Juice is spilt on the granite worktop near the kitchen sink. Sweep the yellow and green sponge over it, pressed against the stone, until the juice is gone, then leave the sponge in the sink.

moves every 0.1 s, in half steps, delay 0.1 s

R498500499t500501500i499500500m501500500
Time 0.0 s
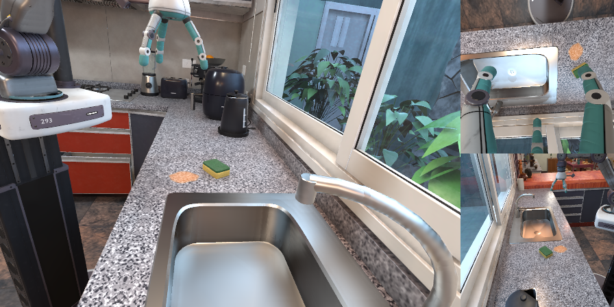C523 R469503377500600500546500589119t500431623i559534623m441534623e414446393

R502508507500506500500t500505500i496498500m504498500
R507520522500516500500
R514538542500520500500t500505500i496498500m504498500
R521554557500522500500t500503500i497498500m503498500
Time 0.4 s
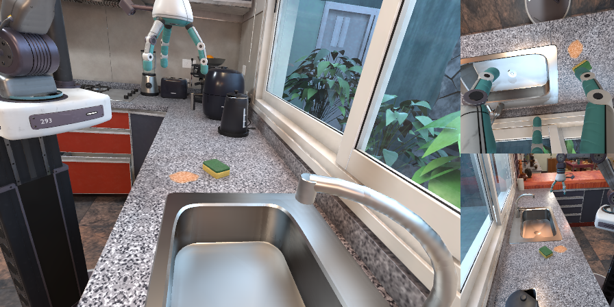C523 R470507380500600500553500585115t500436623i556532624m444532624e414447394

R524564567500522500500t500503500i496498500m504498500
R525568571501522498500t500503500
R525568571501522498500
R526568572501522498500t500503501i495497501m505497501
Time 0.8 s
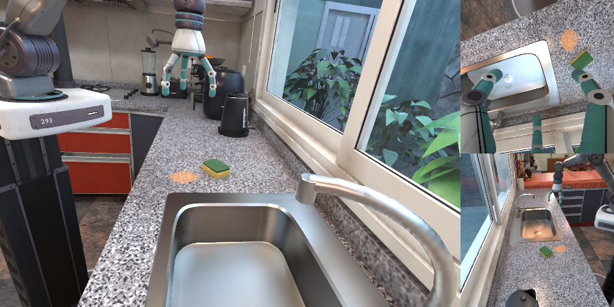C523 R476521396500600500566500575106t500440623i551530624m449530624e420450399

R526568572501522498500t500501500i500500499m500500499
R526568572501522498500t500506501i491495501m509495501
R526568572501522498500t500499500i500500499m500500499
R526568572501522498500t500499499i502501499m498501499
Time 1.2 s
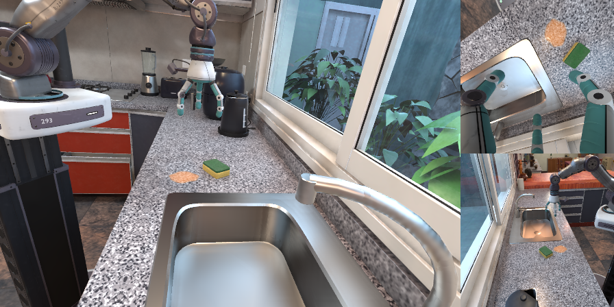C523 R483536412501600500578500562097t500444624i547527624m453527624e428457407

R526568572501522498500t500497499i505503499m495503499
R526568572501522498500
R527568570501522498500
R527570570501522498500
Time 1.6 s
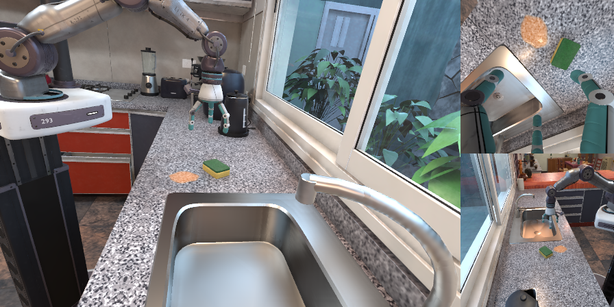C523 R489552428501600500588499548104t500441623i551529623m449529623e437468416

R527574566501522498500
R524580560501522498500
R520580550501522498500
R513576539501522498500
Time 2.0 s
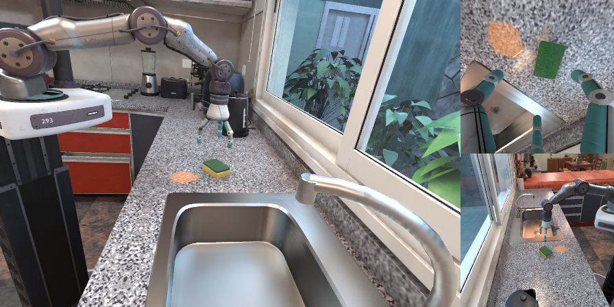C523 R495569442500600500594500533104t500441623i551529623m449529623e443487425

R508564524501522496500
R503550510501522498500
R499530502501516498500
R498512499501508498500
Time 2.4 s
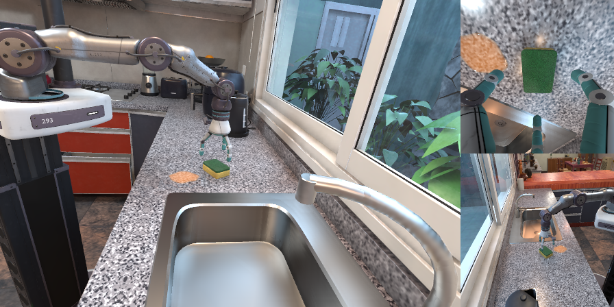C523 R497582447501600500599499517104t500441623i551529623m449529623e445503429

hold
hold
hold
hold
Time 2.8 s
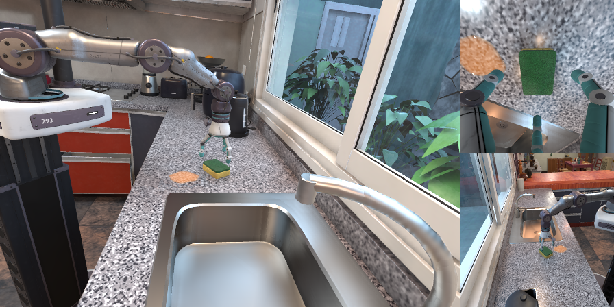C523 R497583447502600500599498515104t500441623i551529623m449529623e445504429

hold
R494496498
hold
hold
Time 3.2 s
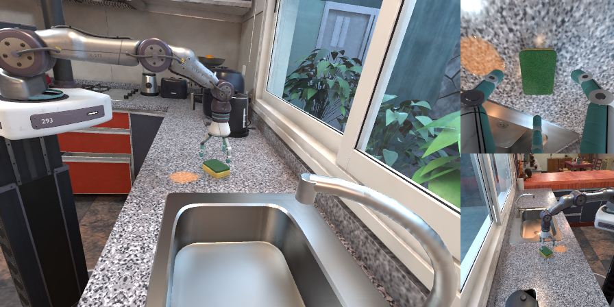C523 R497583447502600500599498515104t500441623i551529623m449529623e445504429

R497498497
hold
R497502497
R499518497501500498500
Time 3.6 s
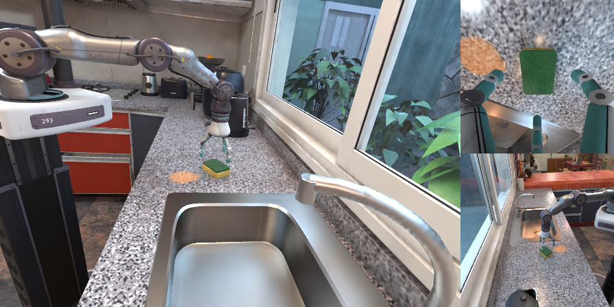C523 R497583447502600500599498515104t500441623i551529623m449529623e445504429

R501536498
R501550498501500498500
R499554497501500496500
R499542497
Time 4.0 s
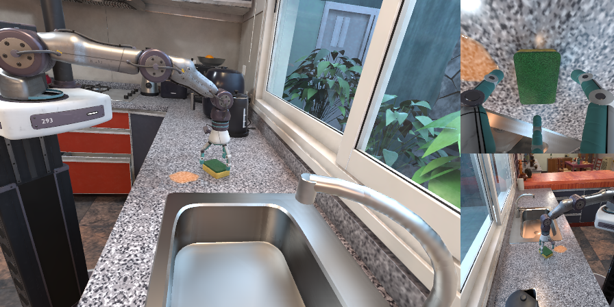C523 R498591447503600501599497515104t500441623i551529623m449529623e446511429

R497526497
R494512498
hold
R496498499
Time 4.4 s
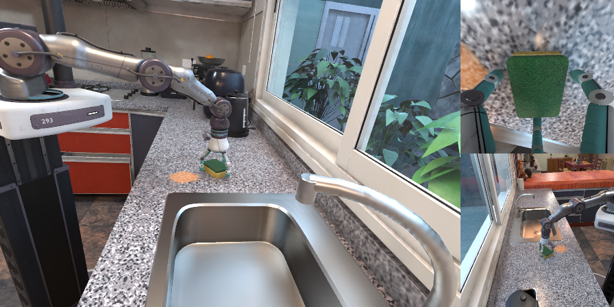C523 R498597447504600501599496515104t500441623i551529623m449529623e445517429

hold
hold
Rt500508500i493496500m507496500
Rt500513500i489494500m511494500
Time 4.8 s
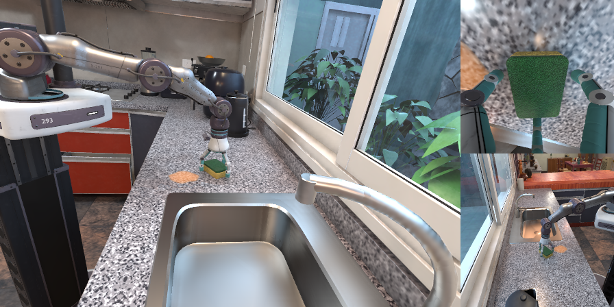C523 R498597447504600501599496515104t500441623i551529623m449529623e445517429

Ri489494500m511494500
Rt500507500i489494500m511494500
Rt500503500i489494500m511494500
Rt500503500i489494500m511494500
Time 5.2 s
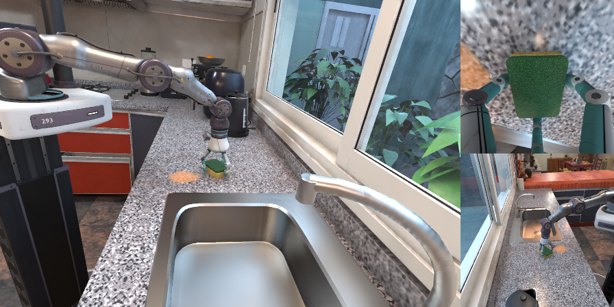C523 R498597447504600501599496515075t500454623i537521623m463521623e445517429

Rt500505500i490494500m510494500
Rt500508500i494497500m506497500
Rt500510500
Rt500512500i495497500m505497500
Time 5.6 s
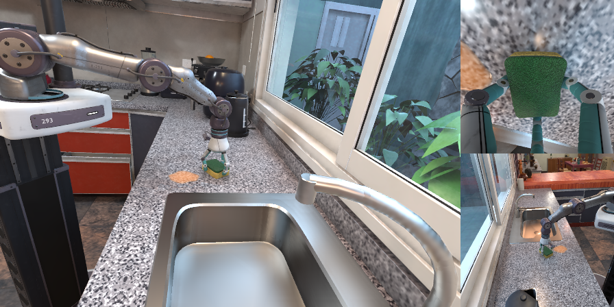C523 R498597447504600501599496515066t500457623i533519624m467519624e445517429

Rt500511500
Rt500499499
Ri499500499
Rm505497499
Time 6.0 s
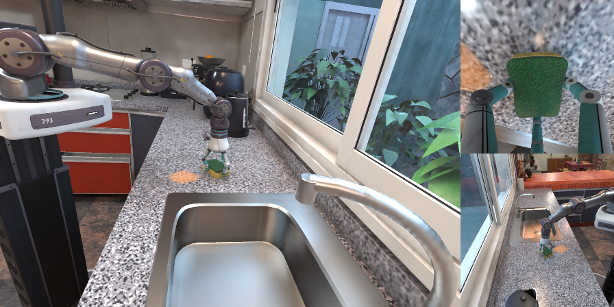C523 R498597447504600501599496515063t500460624i533519624m468519624e445517429

hold
Rt500505500i494497499m506497499
Rt500512499i485492497m513492496
Rt500518497i478487494m521488493
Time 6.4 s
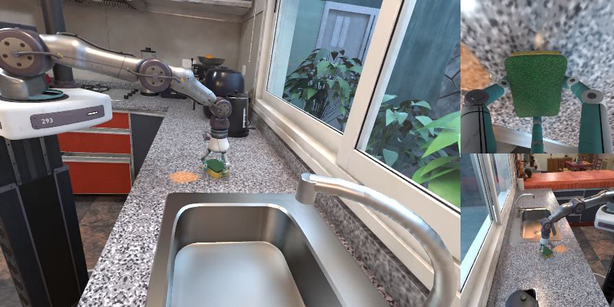C523 R498597447504600501599496515064t500458623i533519623m469518624e445517429

Rt500519496i477487493m522487492
Rt500518496i479488493m521488492
Rt500517496i481489493m518489493
hold
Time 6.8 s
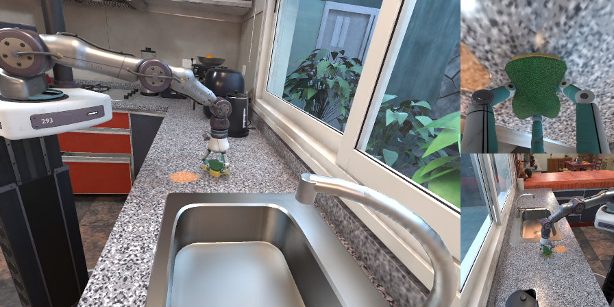C523 R498597447504600501599496515040t500469622i522513621m480512621e445517429

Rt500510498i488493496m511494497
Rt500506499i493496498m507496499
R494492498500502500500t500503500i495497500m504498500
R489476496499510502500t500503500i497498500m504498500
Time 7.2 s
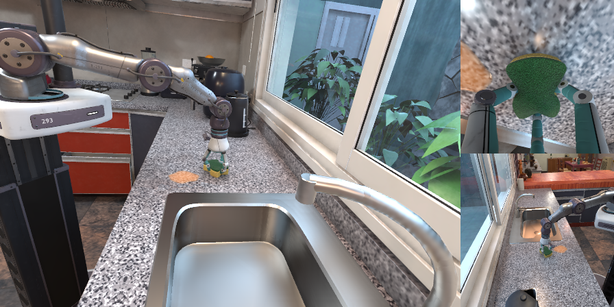C523 R498597447504600501599496515039t500471622i522513622m479512622e445517429

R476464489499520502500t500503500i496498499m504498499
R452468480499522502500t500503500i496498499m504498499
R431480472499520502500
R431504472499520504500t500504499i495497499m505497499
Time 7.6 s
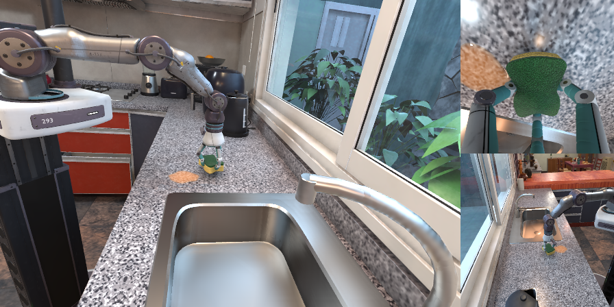C523 R491591444503600501600497501048t500467624i526515624m475514624e445502429

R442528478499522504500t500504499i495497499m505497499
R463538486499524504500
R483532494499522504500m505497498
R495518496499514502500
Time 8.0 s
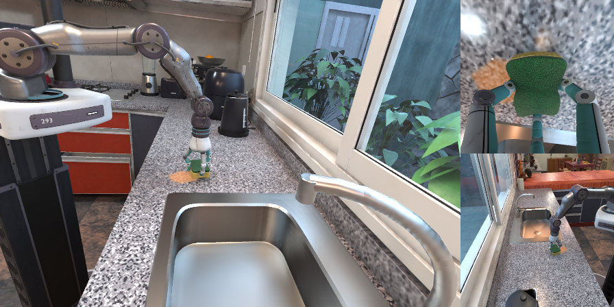C523 R481596441501600500599499484051t500466624i528516624m474515625e445495428

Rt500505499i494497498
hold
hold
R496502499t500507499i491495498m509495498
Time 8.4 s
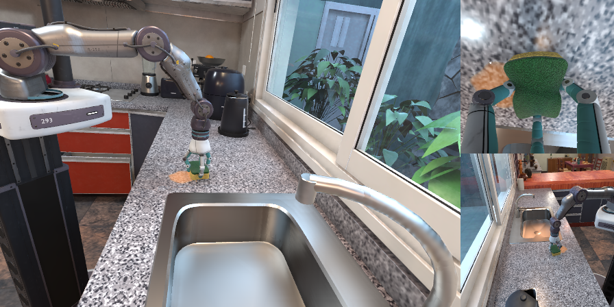C523 R481598440501600500598499480052t500465624i528516624m473515624e445497428

R481502493t500510498i487493497m512493497
R463502486t500511498i486492497m513492496
R448500480t500509498i488493497m511494497
R439500479t500506499i491495498m508495498
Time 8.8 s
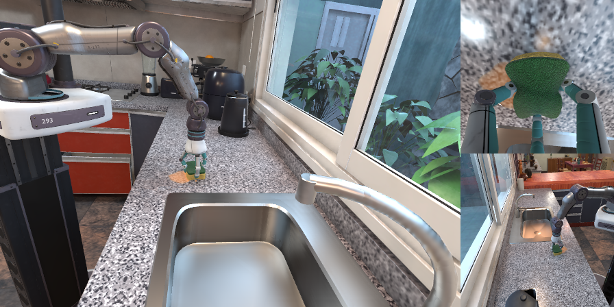C523 R476598439501600500598499480046t500469623i526515624m476514623e444495428

R438502479t500504499i493496498m506496498
R438502477t500503499i494496498m505497498
R441500476i494497499m505497499
R444502473t500503499i494497499m505497499
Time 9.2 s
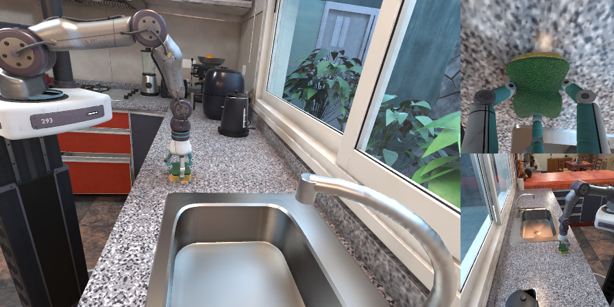C523 R464598434501600500598499480048t500468623i527516624m475514623e443488428

R470502465m505497499
R500502461m505497499
R530502477m506497499
R550502497t500508499i490494498m509495498
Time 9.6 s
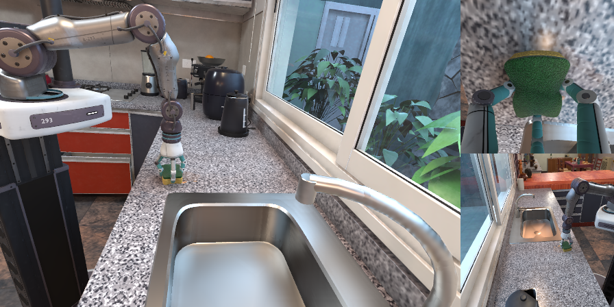C523 R460598428501600500598499480051t500466623i528516624m475515624e443486424

R558502511t500510499i488493497m511494497
R559502518
R559502520t500507499i491495498m508495498
R558502517t500505498i494496498m506496498
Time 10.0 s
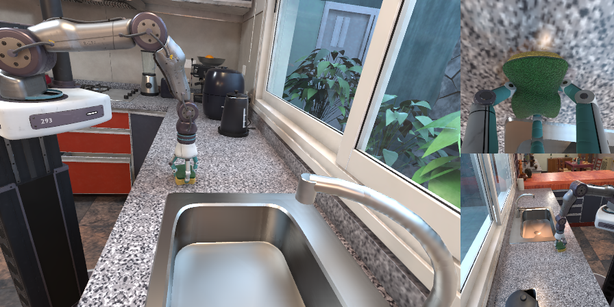C523 R472598431500600500598500480046t500468624i525515623m476514624e445490423

R552502515t500504499i495497499m505497499
R544502514
R527502508t500504499i496498499m504497499
hold
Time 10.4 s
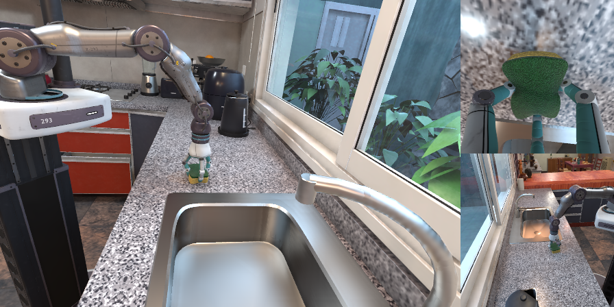C523 R482598434500600500598500480048t500466623i526515624m476514624e446497424

hold
Ri495497499
R500498500500500500500t500509499i491495498m509495497
R501480496500504500500t500511498i489493497m512493496
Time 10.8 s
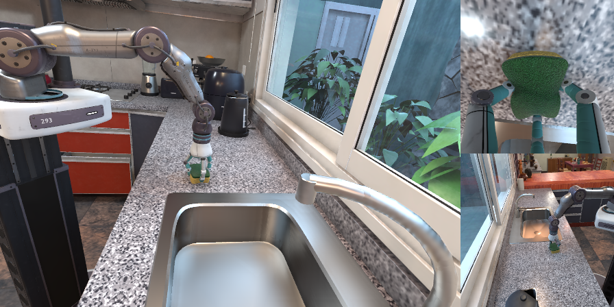C523 R483598434500600500598500480050t500465623i527515624m475515624e446498424

R502460490500510500500
R506442466500518500500t500508498i490494497m509495497
R512436440501526498500t500506499i492496498m507496498
R515454416502530494500t500504500i494496499m505497499
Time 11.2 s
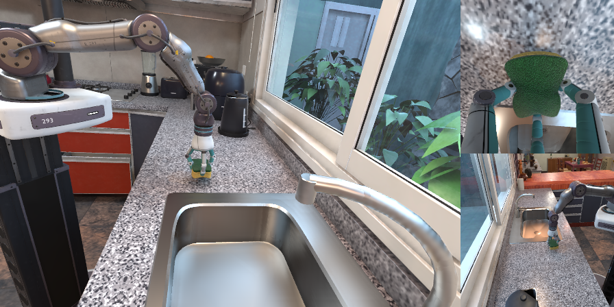C523 R484589429500600500595500470046t500468623i526515624m477513623e446491422

R518478400501530492500i495497499
R521492393502530490500t500504499m504497499
R521496393502530490500
R521498393500530489500t500504499i494497499m505497499
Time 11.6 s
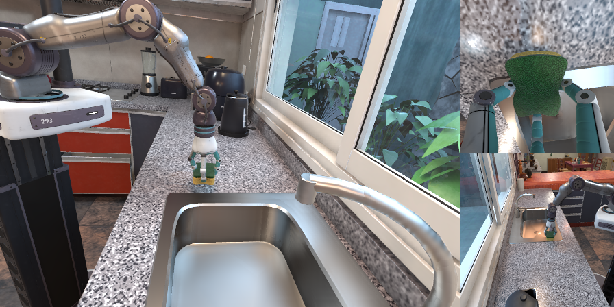C523 R489584408507600500586494449049t500466624i527516624m475514624e446485408

R521500393500530487500m505497499
R519500392500530487500
R519502392500530489500i494497498
R518520396500530489500
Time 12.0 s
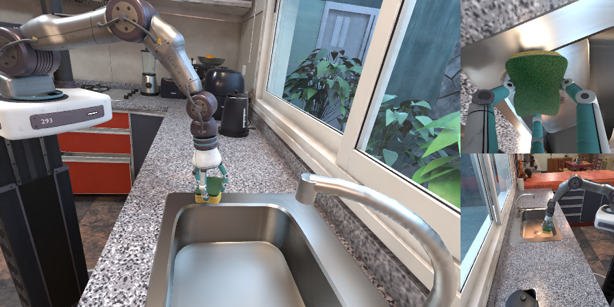C523 R494584384515599497571488430051t500466624i528516624m474515624e446486394

R516542406499530487500m505497498
R511570431500530487500
R505592457502530488500t500506499i492496498m507496498
R501604479503530486500t500508498i489494497m511494497
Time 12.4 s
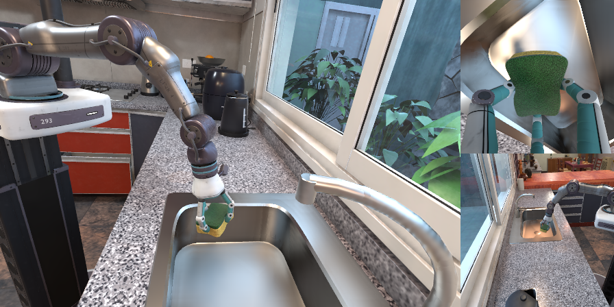C523 R498596367521597493552483416052t500466624i529517624m473515624e446497384

R496606494503528486500t500511498i486492496m514492496
R496600500502518490500
R496590500t500508498i489494497m510494496
R497574501t500505499i492495498m507496498
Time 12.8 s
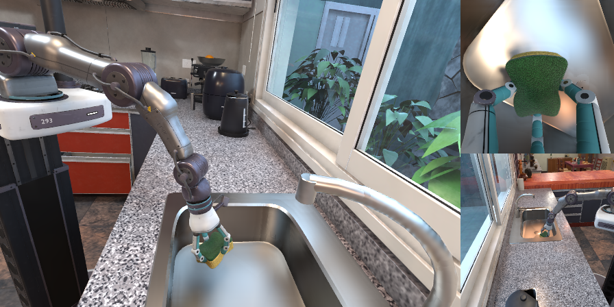C523 R498618365527596491536482408045t500468623i526515623m477513624e446518382

R497560501t500504499i493496498m505497498
R497544501i494497499m505497499
R497528501t500504499i495497499m505497499
R498514499m505497499
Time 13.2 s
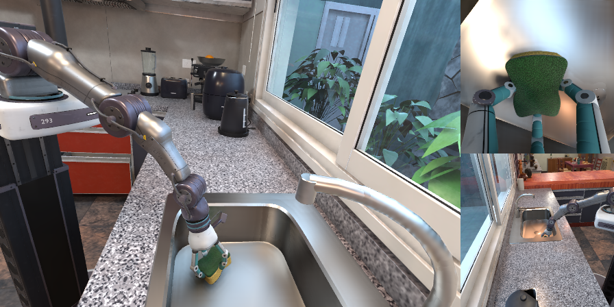C523 R498630366527596491536481408048t500467623i527515624m475514624e442536383

Rt500504500m505497499
Ri494497499
hold
Rt500504499i495497499m505497499
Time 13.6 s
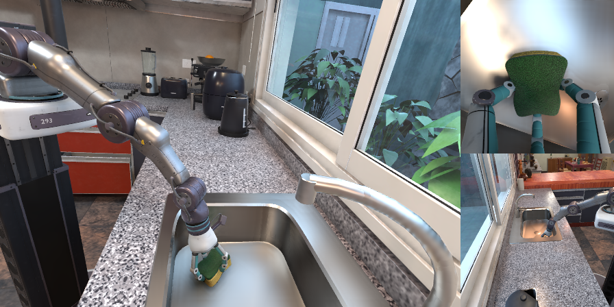C523 R498632365528596491536481409051t500466624i528516624m474515624e441540384

Rt500499500i500500499m499501500
R496496499t500487500i512507500m486508500
R496494499t500478499i520512499m478513499
R498494499t500479499i520511499m478512498
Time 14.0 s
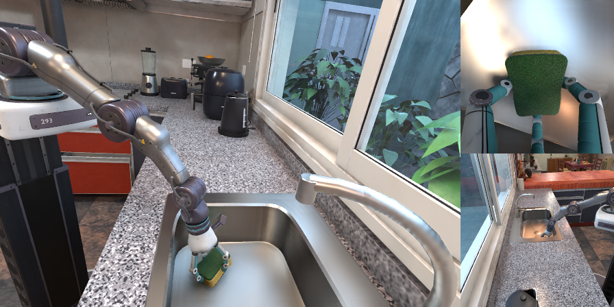C523 R498631365528596491536481409068t500458624i535520625m466519625e441539384

R497496501i514508498
R497496501t500495499m493504498
R496494499i502501499m498501499
R497490497
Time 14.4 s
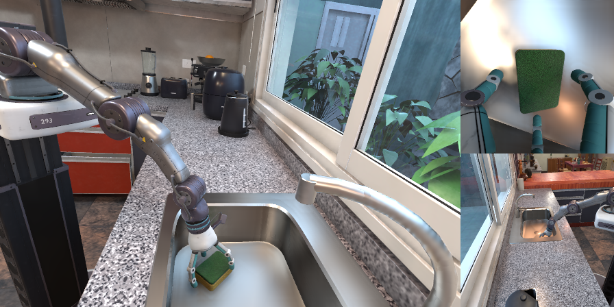C523 R498631366528596491536481409105t500441623i551530623m449530623e442538384

R499476497
R498458499
R498432499
R496412499
